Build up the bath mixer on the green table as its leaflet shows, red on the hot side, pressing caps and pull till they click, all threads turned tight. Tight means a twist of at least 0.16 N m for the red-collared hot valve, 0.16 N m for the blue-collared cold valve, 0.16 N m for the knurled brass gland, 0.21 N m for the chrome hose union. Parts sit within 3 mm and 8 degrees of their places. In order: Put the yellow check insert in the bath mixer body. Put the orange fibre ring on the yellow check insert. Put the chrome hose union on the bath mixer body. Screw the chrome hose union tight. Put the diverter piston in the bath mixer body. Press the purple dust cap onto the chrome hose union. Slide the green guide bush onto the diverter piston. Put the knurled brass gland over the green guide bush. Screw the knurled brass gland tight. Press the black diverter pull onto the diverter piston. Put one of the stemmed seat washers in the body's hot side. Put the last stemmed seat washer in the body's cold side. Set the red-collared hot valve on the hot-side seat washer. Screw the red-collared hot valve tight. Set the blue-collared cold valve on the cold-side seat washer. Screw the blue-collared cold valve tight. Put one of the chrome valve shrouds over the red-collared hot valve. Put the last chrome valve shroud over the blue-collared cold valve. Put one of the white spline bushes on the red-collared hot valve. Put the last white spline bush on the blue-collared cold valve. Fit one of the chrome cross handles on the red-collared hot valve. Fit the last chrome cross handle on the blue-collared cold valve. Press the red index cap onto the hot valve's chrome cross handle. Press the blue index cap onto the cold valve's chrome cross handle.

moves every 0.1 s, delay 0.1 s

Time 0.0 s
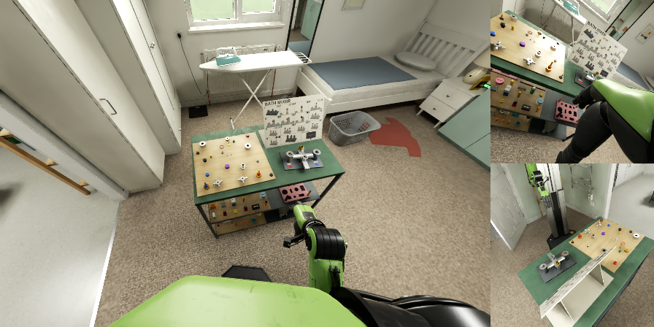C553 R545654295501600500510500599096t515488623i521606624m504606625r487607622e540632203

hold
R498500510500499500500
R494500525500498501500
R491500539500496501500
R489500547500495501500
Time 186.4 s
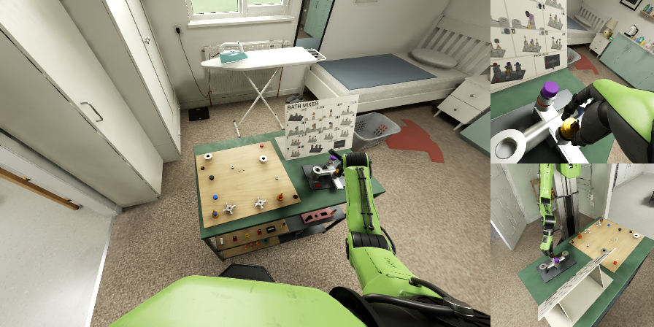C553 R612661358493599510582500557003t500534624i529560625m507544570r490542561e579619266

Rt512508499
Rt512509498i494491496
R500500500t512510497i493490496
Rt513511497i493490496
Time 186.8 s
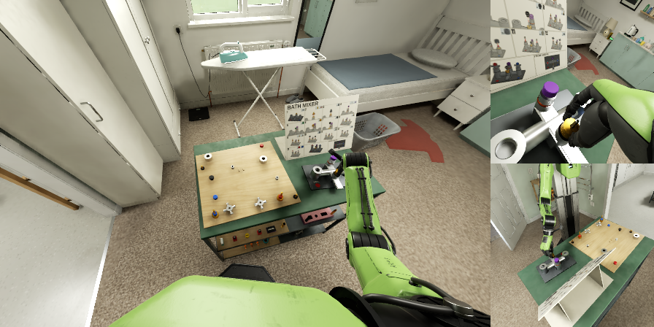C553 R612661358493599510582500557008t504530625i525562626m507544570r490542561e578619266

Rt513513496i494489496
Ri495488496
Rt510515495i496487496
Rt503500499i496501500
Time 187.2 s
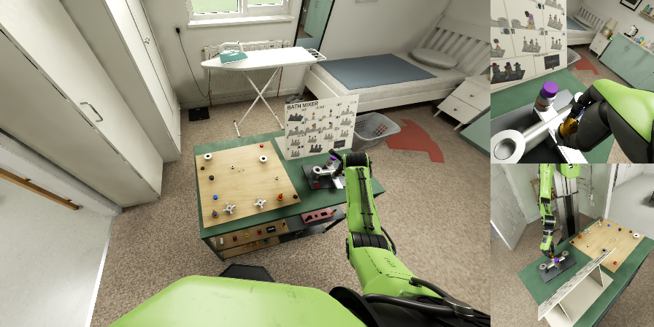C553 R612661358493599510582500557012t513528625i517565626m507544570r490542561e578619266

Rt501497499i498504500
Rt500496500i500505500
Rt497497500i503503500
Rt491500500i509500500
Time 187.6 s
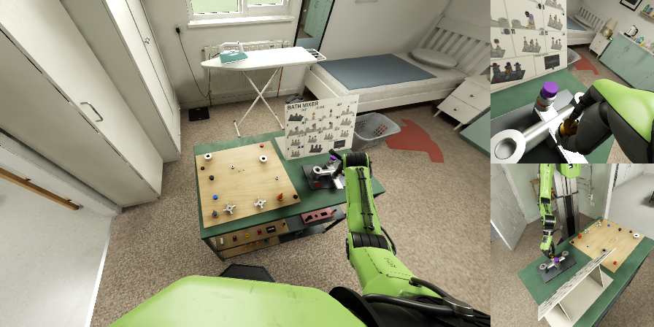C553 R612661358493599510582500557017t514525624i515570626m507544570r490542561e579619266

Rt486505500i514496500
Rt485508500i514493500
Rt492509499i508492499
Rt501511499i499490498
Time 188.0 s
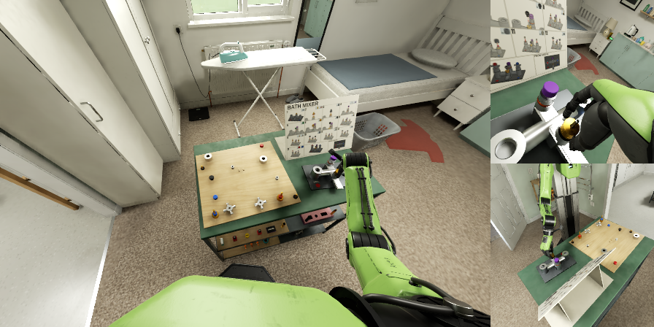C553 R612661358493599510582500557011t498529625i531565626m507544570r490542561e579619266

Rt509514499i493487497
Rt511513498i492487496
Rt512508499i494490497
Rt513508499i495491497
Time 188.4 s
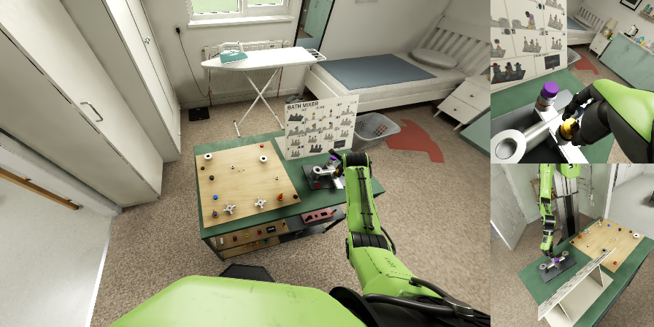C553 R612661358493599510582500557002t499535624i528560625m507544570r490542561e579619266

Rt513508499i494491497
Rt514509498i494490496
Rt513511497i493490496
Rt513512496i494489495
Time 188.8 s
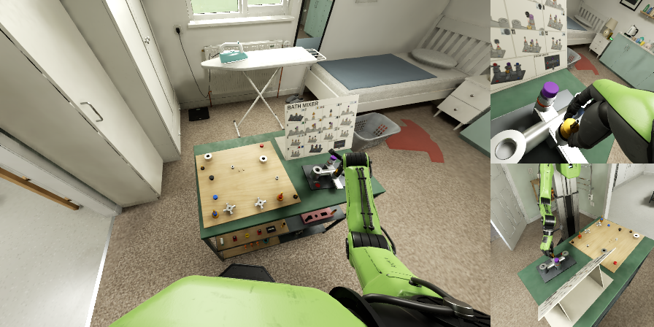C553 R612661358493599510582500557008t505530625i524563626m507544570r490542561e579619266

Rt511514496i494488496
Rt510515495i496487496
hold
Rt501499499i498502500
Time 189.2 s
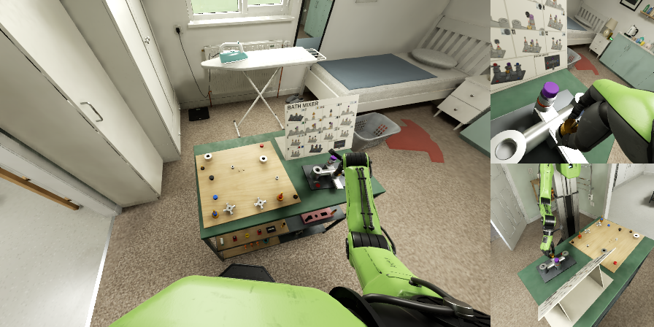C553 R612661358493599510582500557012t514528625i516566626m507544570r490542561e579619266

Rt499495500i499505500
Rt497496500i501505500
Rt492498500i506502500
Rt487503500i512497500
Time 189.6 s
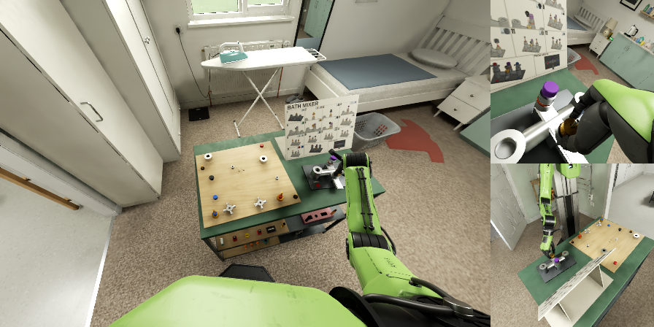C553 R612661358493599510582500557018t514524625i516570626m507544570r490542561e579619266

Rt484507500i514493500
Rt489509499i511492499
Rt498510499i503491499
Rt507512499i496488498
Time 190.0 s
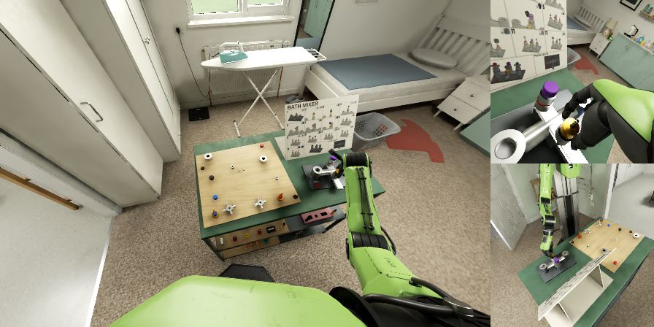C553 R612661358493599510582500557008t497531624i531563625m507544570r490542561e579619266

Rt511513499i492486497
Rt512508500i494490497
Rt512508499i494491496
Rt512508499i494491496
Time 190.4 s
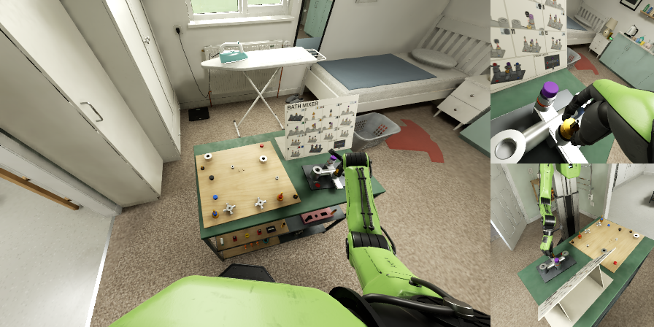C553 R612661358493599510582500557003t500534625i528560626m507544570r490542561e579619266

Rt513509498i494491496
Rt513510497i494490496
Rt513511496i493489495
Rt513512496
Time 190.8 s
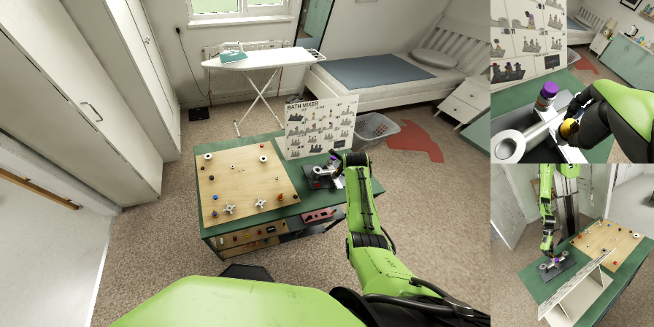C553 R612661358493599510582500557008t505531625i524563626m507544570r490542561e578619266

Rt512513496i495488496
Ri497487496
Rt504500500i497501500
Rt502497500i499504500
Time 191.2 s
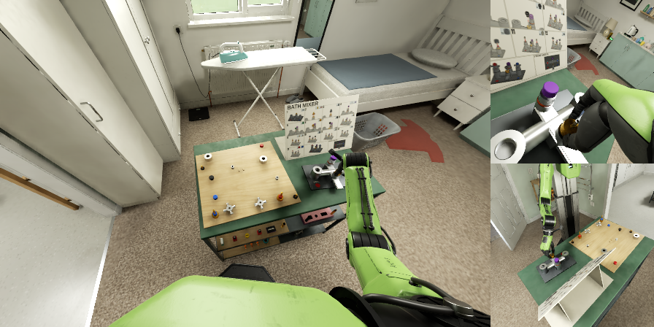C553 R612661358493599510582500557012t513528625i515566625m507544570r490542561e578619266

Rt500496499i500505500
Rt496497499i504503500
Rt490500500i510499500
Rt485505500i514494500
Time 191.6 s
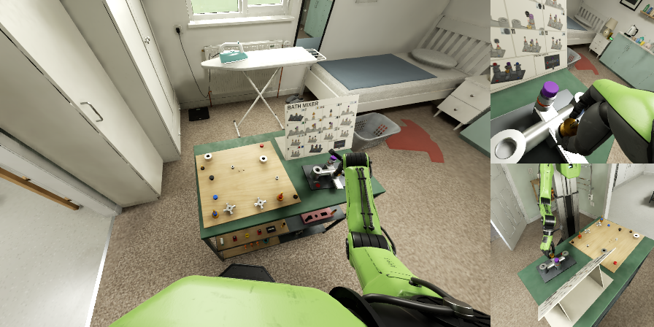C553 R612661358493599510582500557018t512524624i517571626m507544570r490542561e579619266

Rt486508500i513492500
Rt493509500i506492500
R500500500t503512499i498489498
Rt510514499i493486497
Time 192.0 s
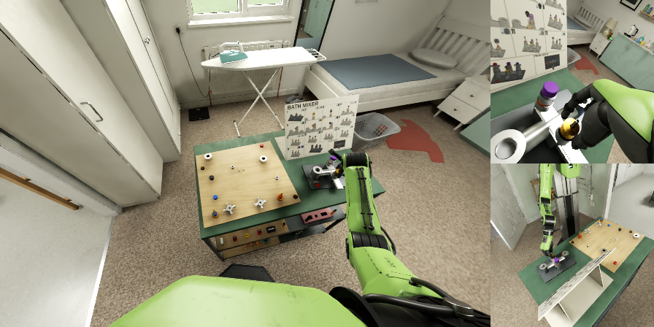C553 R612661358493599510582500557006t497532624i531562626m507544570r490542561e579619266

Rt513509500
Rt512508500i494491497
Rt512508499
Rt512509498i493491496
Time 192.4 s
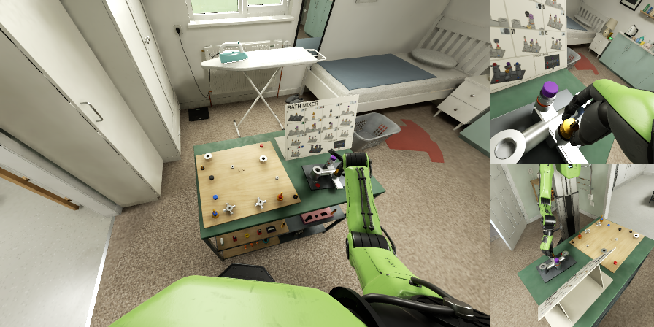C553 R612661358493599510582500557004t501534625i528560626m507544570r490542561e579619266

Rt513510497
Rt513511496i493490495
Rt513512496i494489495
Rt512513496i494488496
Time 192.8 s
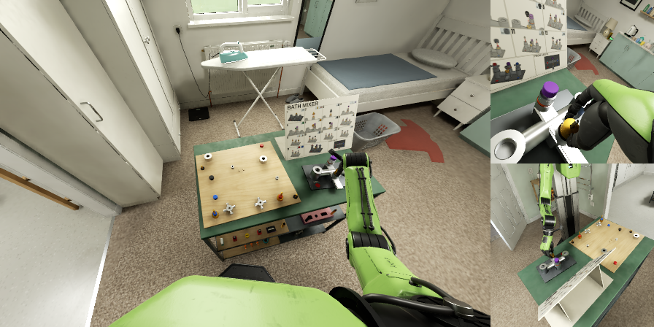C553 R612661358493599510582500557009t507530625i522564626m507544570r490542561e578619266

R499500500t511514496
Rt504500499i496501500
Rt502498499i498503500
Rt501496500i499505500
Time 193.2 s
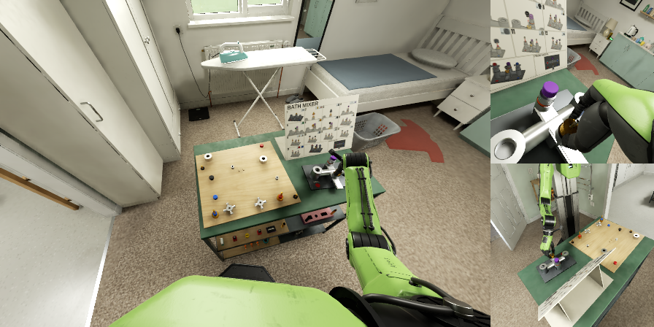C553 R612661358493599510582500557013t514527624i515567626m507544570r490542561e578619266

Rt498497500i502503500
Rt492499500i508501500
Rt486503500i513496500
Rt485507500i514493500
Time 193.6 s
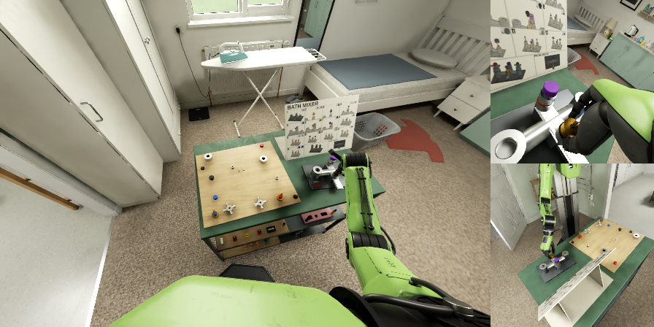C553 R612661358493599510582500557018t509524624i520570626m507544570r490542561e578619266

Rt490509500i509492500
Rt500511500i502491499
Rt509513499i495487497
Rt512514498i493486496
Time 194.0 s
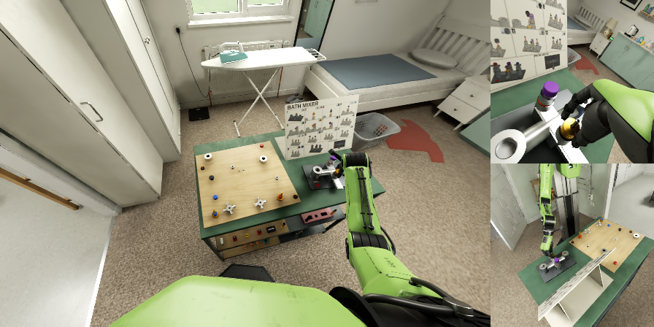C553 R612661358493599510582500557002t499534625i530559625m507544570r490542561e578619266

Rt513508499i494491497
hold
Rt513508498i494491496
Rt512510498i493491496
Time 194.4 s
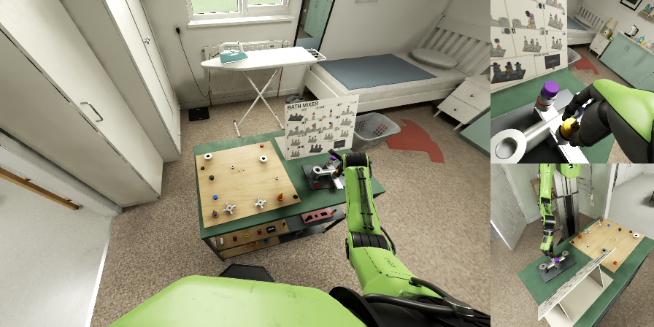C553 R612661358493599510582500557005t502532625i528560626m507544570r490542561e578619266

Rt513511497i493491496
Rt512512496i493490495
Rt512514496i494489496
Rt510514495i495488496
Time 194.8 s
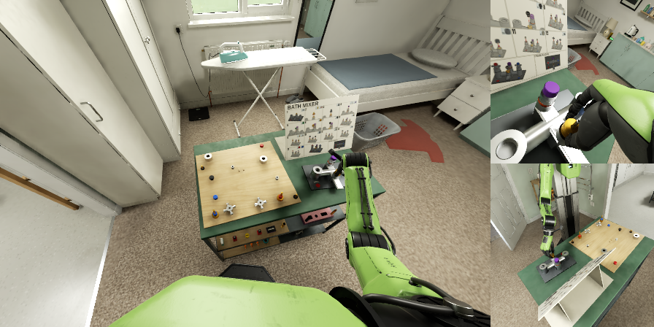C553 R612661358493599510582500557011t510529625i521564626m507544570r490542561e578619266

Rt508515495
Rt501499499i497502500
Rt499496500i499505500
Rt497495500i500505500
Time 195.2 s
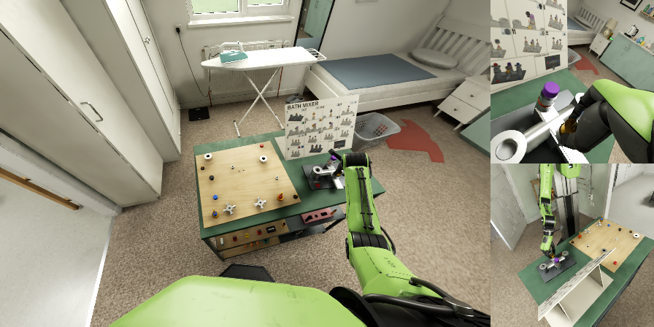C553 R612661358493599510582500557014t516527624i515568626m507544570r490542561e578619266

Rt493497500i505503500
Rt487501500i511498500
Rt484506500i514494500
Rt486508500i512492500
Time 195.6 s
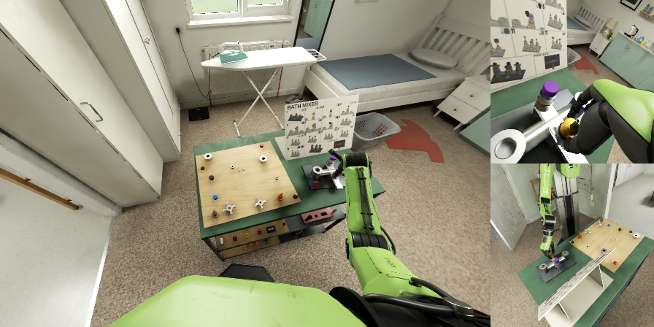C553 R612661358493599510582500557016t503525625i526568626m507544570r490542561e578619266

Rt496510499i505491499
R500500500t506513499i497489498
Rt512515498i493486496
Rt512509500i493490497
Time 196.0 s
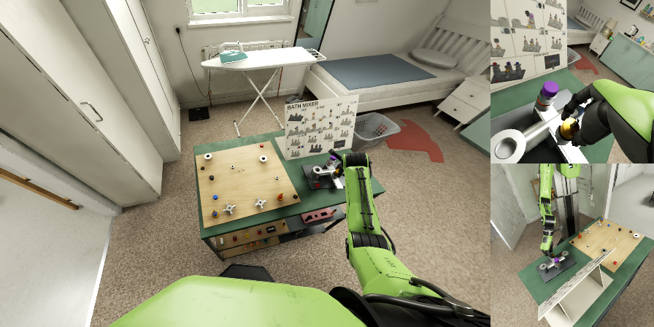C553 R612661358493599510582500557002t499535624i530560625m507544570r490542561e578619266

Rt512508499
Rt512508499
Rt513509498i494491496
Rt513510497i493490496
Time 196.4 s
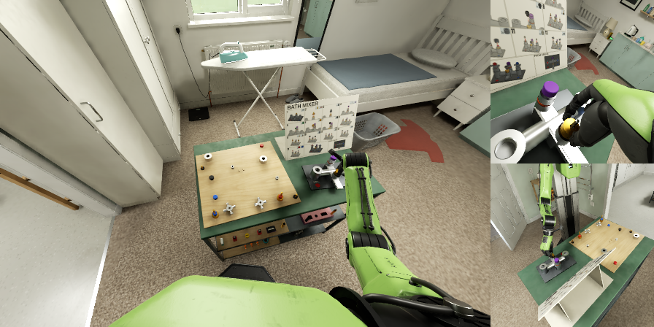C553 R612661358493599510582500557005t502533625i527561626m507544570r490542561e578619266

Rt514511497i493490496
Rt514512496i494489496
Ri495488496
Rt511515496i496487496
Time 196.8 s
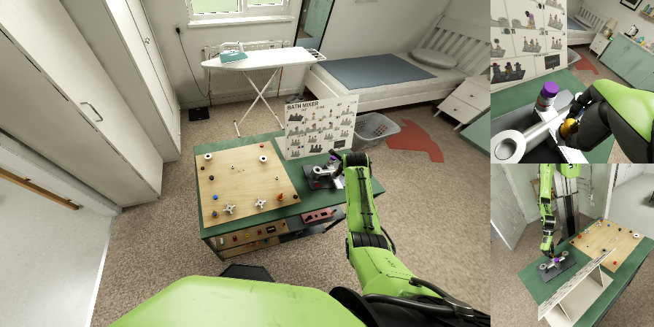C553 R612661358493599510582500557011t509528625i520565626m507544570r490542561e578619266

Rt504500500i496501500
Rt502497499i498504499
Rt500496499i500505499
Rt497497499i503503499
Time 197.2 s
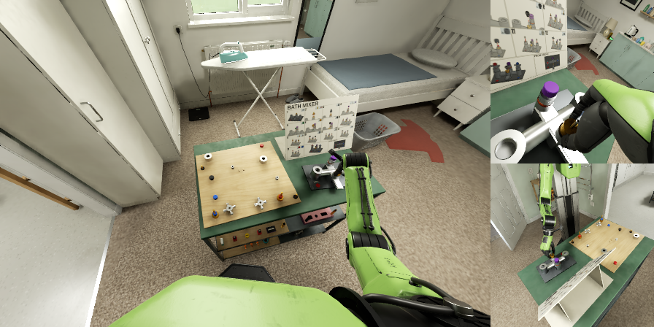C553 R612661358493599510582500557015t514526624i515568625m507544570r490542561e579619266

Rt491500500i509500500
Rt486505500i514495500
Rt485508500i514492500
Rt492509500i508492500
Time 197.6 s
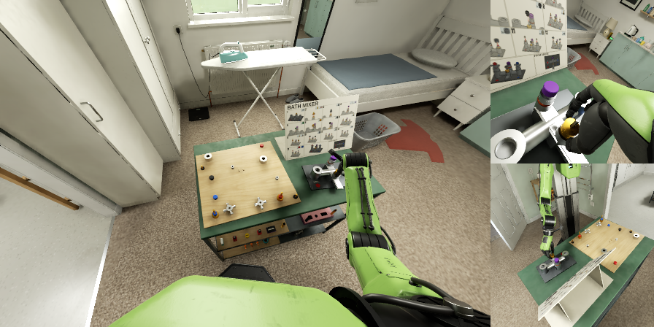C553 R612661358493599510582500557012t501528624i529566625m507544570r490542561e578619266

Rt501511500i499490499
Rt509513499i493487497
Rt511513498i493487496
Rt512508499i494491497
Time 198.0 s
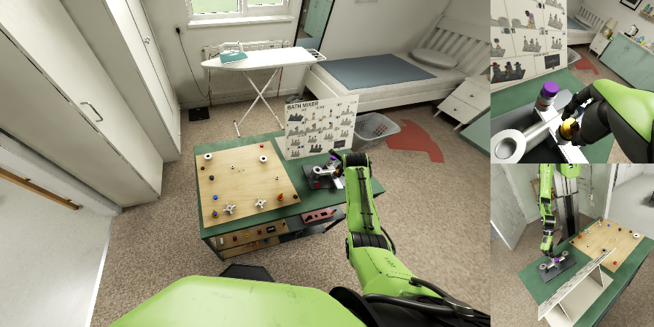C553 R612661358493599510582500557002t499535624i529559625m507544570r490542561e578619266

Rt512508499
Rt513508499i494491497
Rt513509498i494491496
Rt513510497i493490496
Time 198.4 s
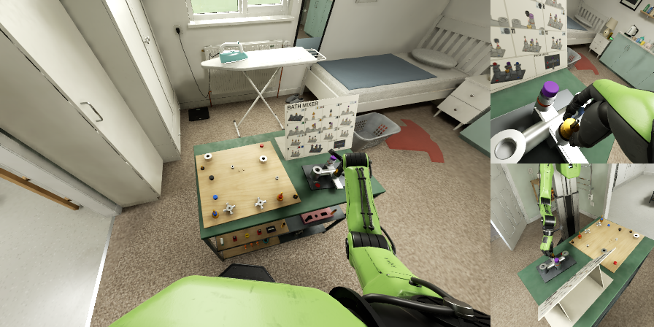C553 R612661358493599510582500557006t502532625i526561626m507544570r490542561e578619266

Rt513512496i493490496
Rt513513496
Ri496488496
Rt509515495
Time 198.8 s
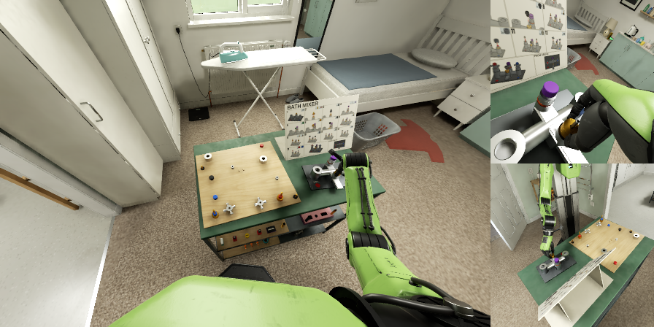C553 R612661358493599510582500557012t511528625i518565626m507544570r490542561e578619266

Rt503499499i498503500
Rt501496499i499505500
R499500500t499496500i501505500
Rt493498500i506502500
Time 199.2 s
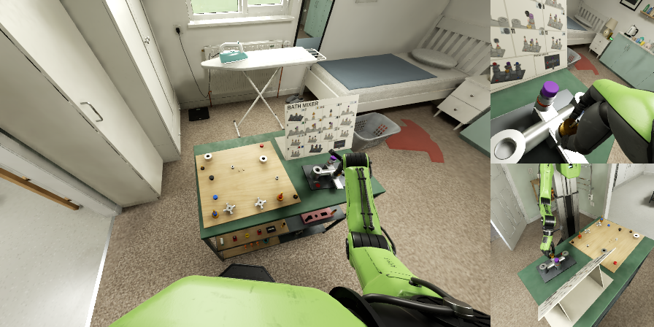C553 R612661358493599510582500557016t514525624i515569625m507544570r490542561e579619266

Rt487503500i512498500
Rt484507500i514493500
Rt489509500i511492500
Rt498510500i503491499
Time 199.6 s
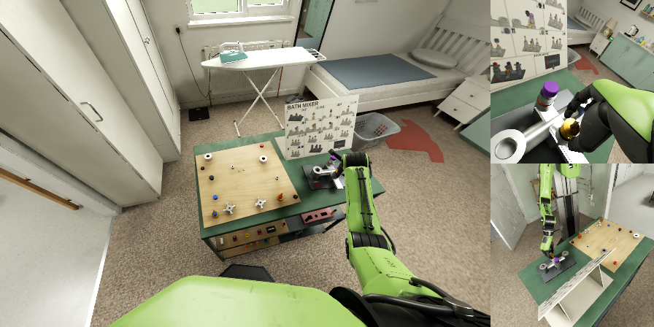C553 R612661358493599510582500557012t500528624i529566626m507544570r490542561e578619266

Rt507513499i496488497
Rt511514498i492486496
Rt512509499i494490497
Rt512508499i494491497
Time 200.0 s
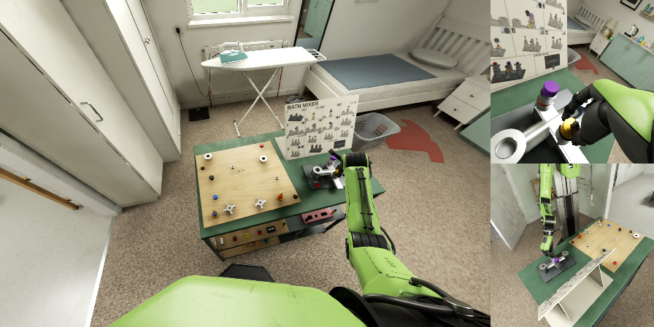C553 R612661358493599510582500557002t499535624i529559625m507544570r490542561e578619266

Rt513508499
Rt513509498i494491496
Rt513510497i493491496
Rt513511497i493490496
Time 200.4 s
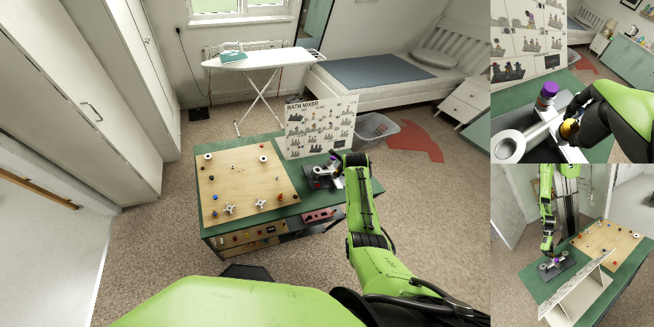C553 R612661358493599510582500557007t503531625i525562626m507544570r490542561e578619266

Rt513513496i494489496
Rt512514496i496488496
hold
Rt503500499i497502500
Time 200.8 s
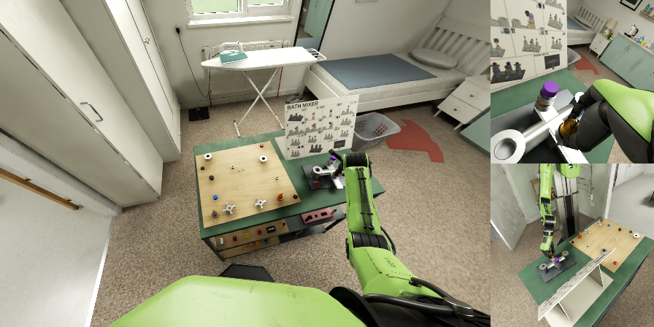C553 R612661358493599510582500557012t512528625i517565625m507544570r490542561e578619266

Rt501497499i498505500
R499500500t500496499i499505500
Rt496497500i504503500
Rt489501500i510499500
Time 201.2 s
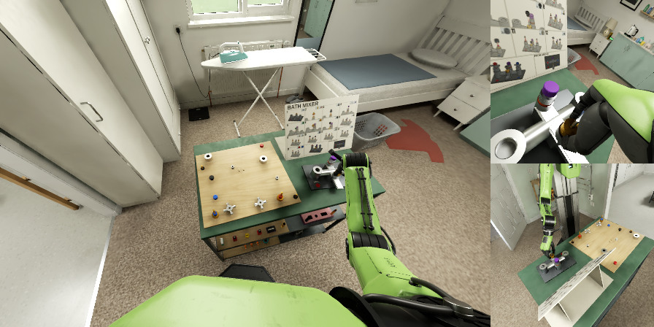C553 R612661358493599510582500557017t514525624i515570625m507544570r490542561e579619266

Rt485505500i515495500
Rt486508500i513492500
Rt494509500i506491500
Rt504512499i498489498
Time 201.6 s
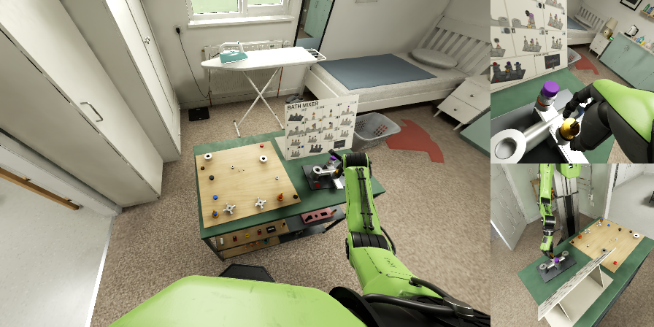C553 R612661358493599510582500557010t498529625i531564626m507544570r490542561e578619266

Rt510514499i493487497
Rt513509500
Ri494491497
Rt512509499
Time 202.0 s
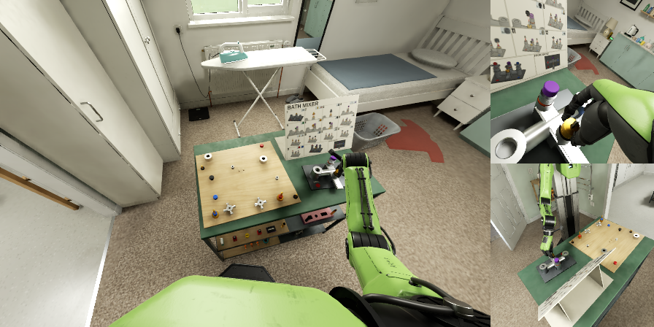C553 R612661358493599510582500557003t501534625i529559626m507544570r490542561e578619266

Rt512509498i494491496
Rt512510497i493490496
Rt513511496i493490495
Rt513513496i493489496
